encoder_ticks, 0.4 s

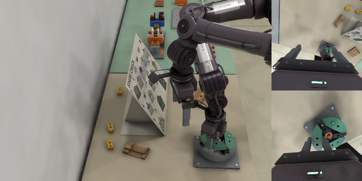R joints 82 13 -112 102 -69 -12 43, 356 -9 103, 0 0 -100, -70 -71 0, 37. L joints 124 19 -116 92 -75 31 159, 506 82 367, 0 0 -100, 0 -100 0, 110. Torso joints 890. Base. Camera 757 979 1161, -10 -79 -61, -98 16 -5
2982,2199,779,3214,1267,1906,2536,37,3456,2266,730,3092,1189,2401,3861,110,890,0,0,2048

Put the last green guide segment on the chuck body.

2982,2197,777,3213,1266,1899,2543,27,3456,2266,730,3093,1190,2401,3861,110,890,0,0,2048
